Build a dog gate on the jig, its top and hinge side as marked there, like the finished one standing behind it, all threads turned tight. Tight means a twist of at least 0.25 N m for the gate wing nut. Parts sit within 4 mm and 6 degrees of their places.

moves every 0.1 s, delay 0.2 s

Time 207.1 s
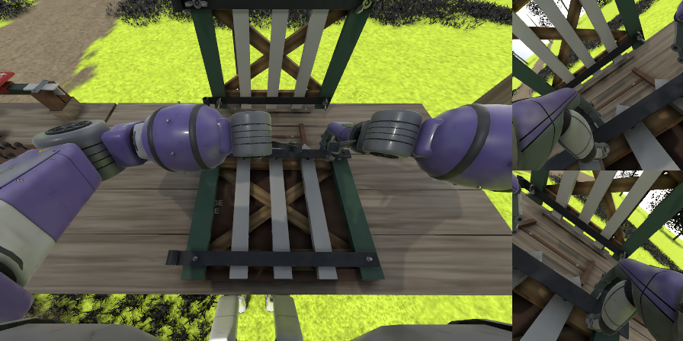C560 R554603324500600500500500600024t515526624i523565625m506565625r490543556e619538264 L503603324500600501501501400025t515474624i524434626m506434625r489457555e427561293 E500560

hold
R500501500 L500500500
R500503500 L500502500
R500505500501499500500 L500504499501500500500
R500505500 L500504499502500500500
R500505500501500500500 L500504499
R500506500 L500505500
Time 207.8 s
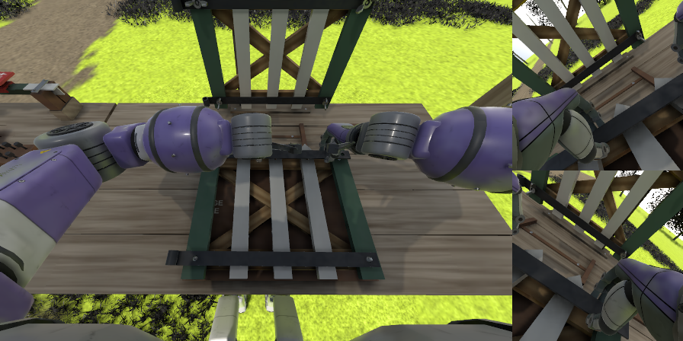C560 R554605324500600501499499600024t515526624i523565625m506565625r490543556e619539263 L503605324500600501501501400025t515474624i524434626m506434625r489457555e427562292 E500560

R500506500 L500505500
R500506500 L500505500
R500506499 L500504499
R500506499 L500505499
R500504500 L500503500
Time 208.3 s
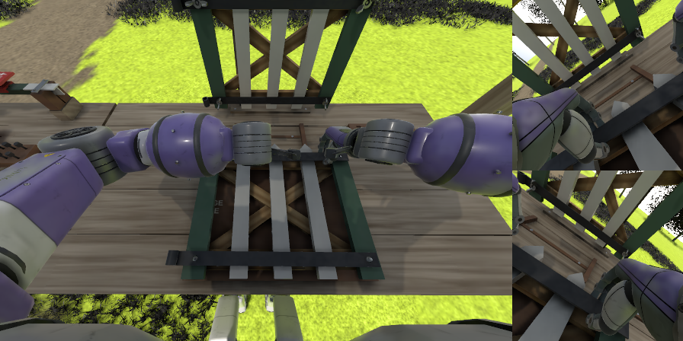C560 R554608324500600501500499600024t515526624i523565625m506566625r490543556e618540264 L503608324500600502501502400025t515474624i524434626m506434625r489457555e427564292 E500560

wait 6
Rt500516496i499491498m500493497 L500500500t501484496i499509497m500507497
Rt500505499i500497499m500498499 Lt500495499i500503499m500502499
Rt500499500i500501500m500501500 Lt500501500i500499500m500499500
Rt500499500i500501500m500501500 Lt500501500i500498500m500499500
Rt500499500i500502500m500502500 Lt500501500i500498500m500498500
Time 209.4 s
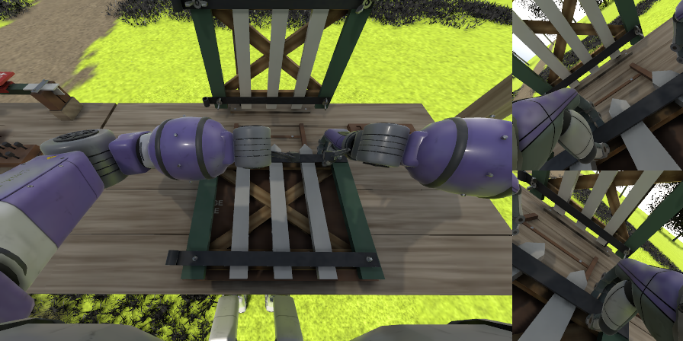C560 R554609324500600501500499600026t515525624i523566626m506566625r490543556e618541264 L503610324500600502501502400026t515475624i524434626m506433625r489457555e427564291 E500560

Rt500498500i500502500m500502500 Lt500502500i500498500m500498500
Rt500497500i500503500m500503500 Lt500504500i500496500m500496500
Lt500503500i500496500r500500501
Rt500499500i500503500m500502500r500498504 Lt500501500r500501505
Rt500501500r500497506 Li500499500
Rm500501500r500498507 Lr501501505
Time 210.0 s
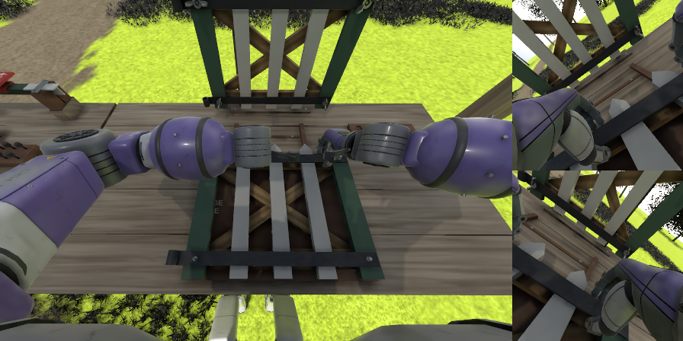C560 R554609324500600501500499600035t515521624i523571626m507571625r490541558e618541264 L503610324500600502501502400036t515479624i524427626m506428625r489458559e427564291 E500560

Rr500500506 Li500501500r501501505
R500498500 L500498500r500501505
R500492500r500500502 L500490500
R500484500 L500480500r500501502
R500479500r500500501 L500473500e501487508
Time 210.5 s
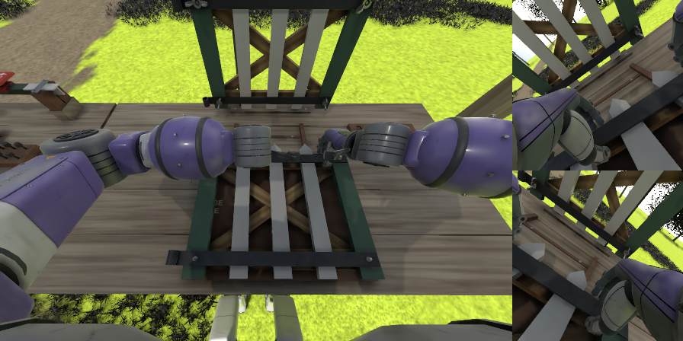C560 R554608324500600501500499600035t515522624i523572626m507571625r490540565e618540264 L503608324500600502501502400036t515479624i524428626m506428625r490459565e427564292 E500560

R500477500 L500473499e501486509
R500482499 L500478500e501489506
R500487500 L500484500
R500494500 L500492500
hold
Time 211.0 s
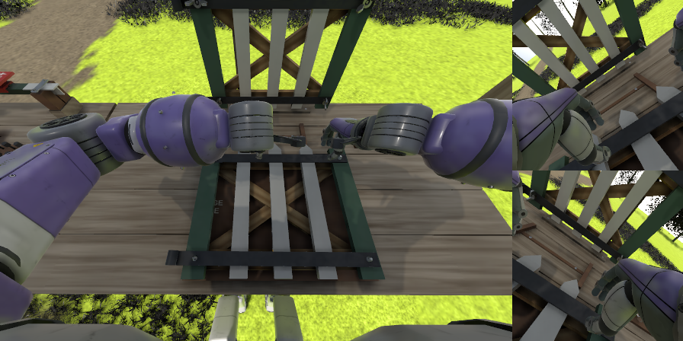C560 R554598324500600502500498600035t515522624i523572626m507571625r490540566e619537263 L503596324501600502501502400036t515479624i524428626m506428625r490460566e428558295 E500560

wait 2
Rt500498500i500502500m500499500
Rt500491502i498511502m499490494
Rt500479501i496520501m498478477
Rt501475500i494526499m499475460
Rt500476497i494520497m502485461
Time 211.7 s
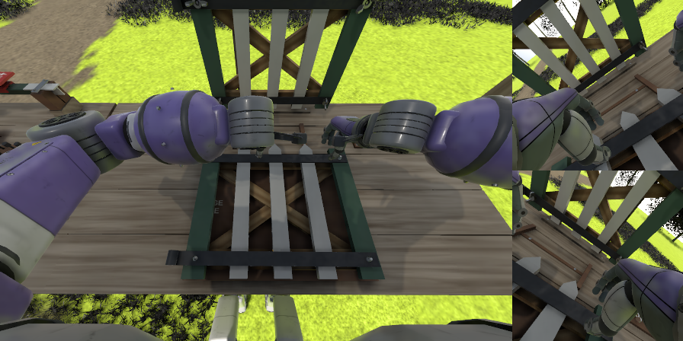C560 R554598324500600501500499600044t514512626i521584627m504558616r490540566e619536263 L503596324500600502501502400036t515479624i524428626m506428625r490460566e428558295 E500560

Ri496512497m501496476
Rt500493498m500499490
Rm500500496
hold
hold
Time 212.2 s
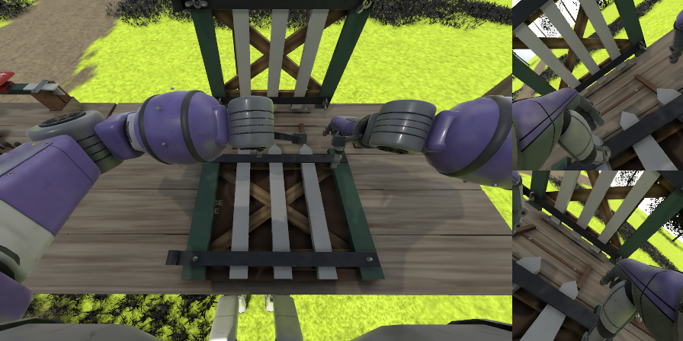C560 R554598324500600501500499600071t515488623i516604624m506544575r490540566e619537263 L503596324500600502501502400036t515479624i524428626m506428625r490460566e428558295 E500560

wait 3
R510500506500495500500t500506501i499498500 L488499497500503500500
R521500513500490500500t500512501i499493501 L474497493500507500500
R533500521500484500500t500515501i500489501 L459496489500511500500
R543501526499480500500t500513500i500492499 L448495486500514500500e436482467
R547500528500478500500t500513500 L444495486499515500500e432476457
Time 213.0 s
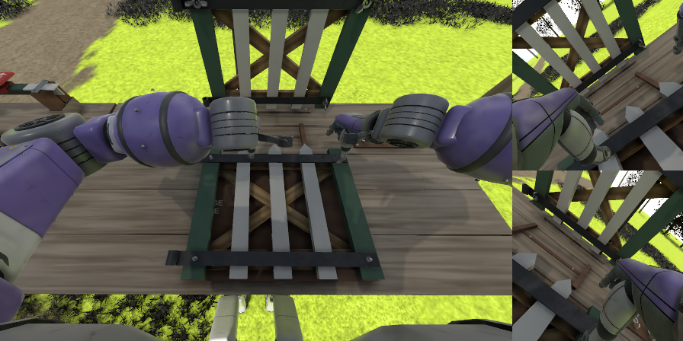C560 R561598329500600501486499599055t515500624i515595627m506544574r490540566e622534257 L494595321501600502492502400036t515479624i524428626m506428625r490460566e416556290 E500560

R546500528500478500500t500514500i500493499 L446495488499515500500e439473451
R546500528501478499500t500513500i500489500 L446495491499515500500
R545501527500479499500t500511500i500487500 L446496492499515500500
R544501527500479499500t500508500i500488500 L446495491499514500500
R542508526500479500500t500497500i500498500 L445495484500515500500
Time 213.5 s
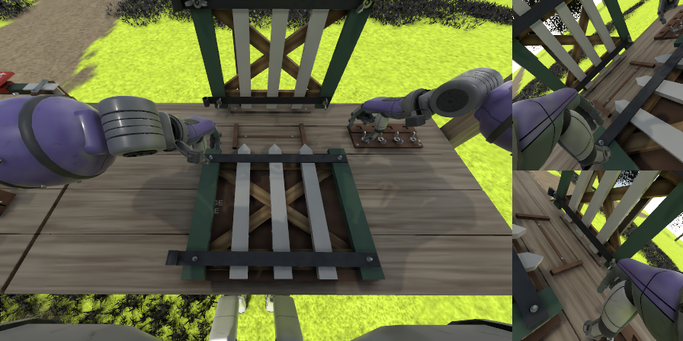C560 R585598344500600500450500586027t515519624i515579625m506544574r490540566e623532256 L465592315501600501465502407036t515479624i524428626m506428625r490460566e385542263 E500560

R539517524500481500500t501504499i501493499m500500499r500500499 L442495477499516501500
R525526515501487500500t500501500i500497500m500500501r500499500 L441495476499516501500
R511531507t500503500i500496500m500500501r500499500e489513516 L439495479499517500500
R504527502t500501500m500500501r500500501 L439494481500517500500
R502519501i500499500r500501500 L438494482500517500500e503482458
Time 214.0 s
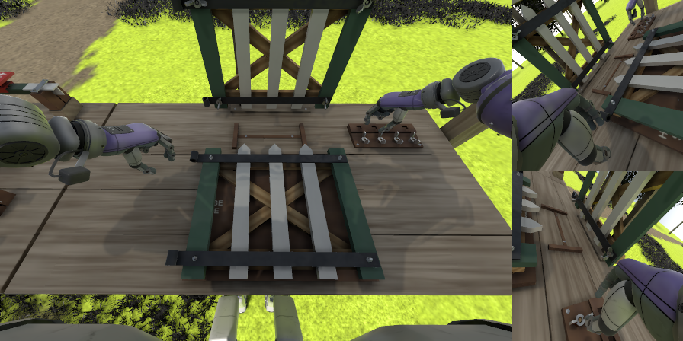C560 R601610353499600500428499570019t515523624i515571625m506544575r490540566e616539269 L432589303500600500437500422036t515479624i524428626m506428625r490460566e375524228 E500560

R501511500500500499500t500503500i500497500m500500499 L440494483500517500500e504491470
Rt500511498i501488498m500500497r500500497 L441494484500517500500e504497480
Rt500499500i499500500m500500499r500499500 L449496485499516500500
Rt499497501i499503501m500500501r500500501 L458496487499513500500
Ri499505501 L469496491500510501500
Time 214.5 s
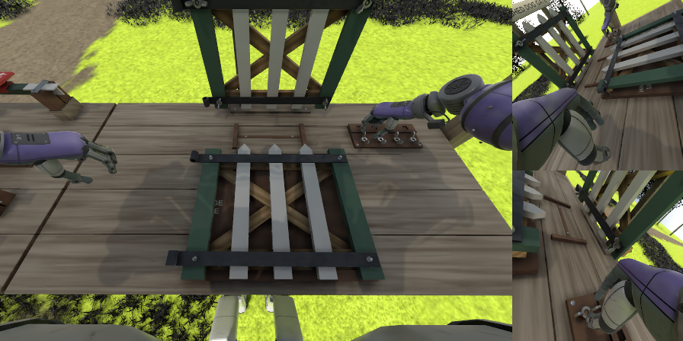C560 R601613353500600500428500570009t515530623i516564624m506543572r490540565e615541270 L404586295501600501420501441036t515479624i524428626m506428625r490460566e377518213 E500560

L477498494500507501500
L487499497499504501500
hold
hold
L501500500500500500500
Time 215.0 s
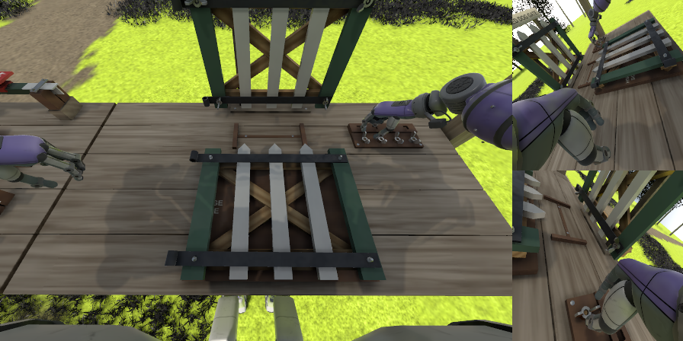C560 R601613353500600500428500570017t515525625i515569625m506544574r490540566e615541270 L394585292500600500414500450036t515479624i524428626m506428625r490460566e377519212 E500560

hold
R500501500
R500508499500499500500
R499516498
R499519498
R500517499
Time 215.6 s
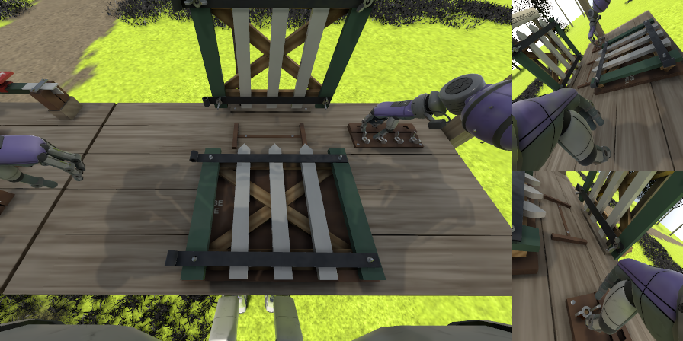C560 R601615353500600500428500569017t515525625i515569625m506544574r490540566e614543270 L394585292500600500414500450036t515479624i524428626m506428625r490460566e377519212 E500560

R501510500
R500504500
hold
hold
Rt501508500i500495500
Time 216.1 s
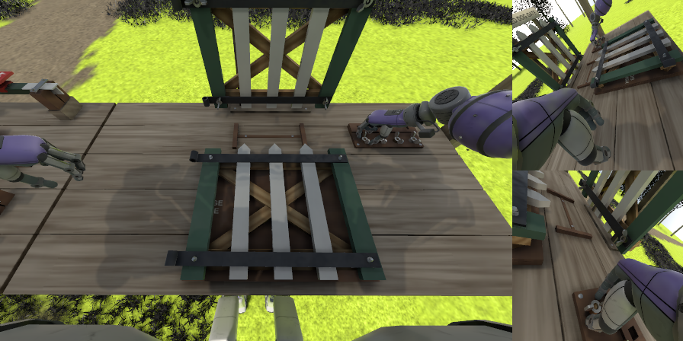C560 R601621353500600500428500569017t514524625i515569625m506544574r490540566e613545271 L394585292500600500414500450036t515479624i524428626m506428625r490460566e377519212 E500560

hold
Rt500507500i500495500
Rt500506500i500495500
Rt500506499i501495500
Rt500504498i500497499
Rt501508497i501493497m500500498r500500498
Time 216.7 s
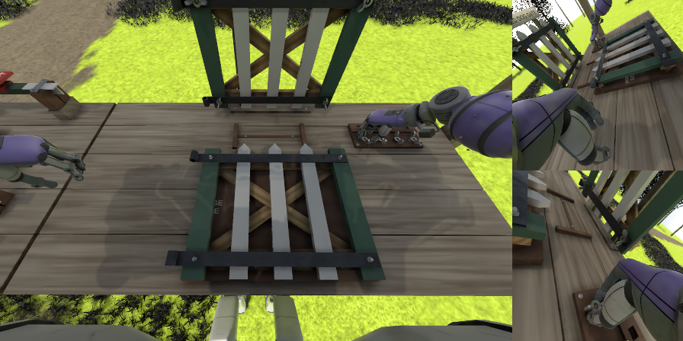C560 R601621353500600500428500569007t515532625i515564626m506543574r490540566e613545271 L394585292500600500414500450036t515479624i524428626m506428625r490460566e377519212 E500560

Rt501512496i501488496m500500497r500500497
Rm500500497r500500497
Ri502489497m500500497r500500497
Rm500500497r500500497
Rm500500497r500500497
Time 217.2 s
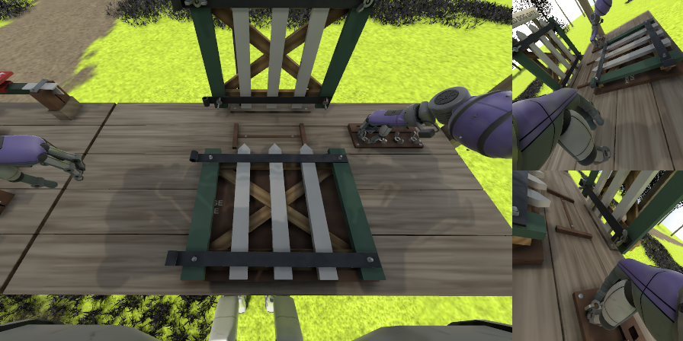C560 R601621353500600500428500569006t515533624i515563625m506544571r490541563e613545271 L394585292500600500414500450036t515479624i524428626m506428625r490460566e377519212 E500560

hold
R500495500m500500497r500501497
R500484500
R500469500m500500497r500501497
R500455500e509477493
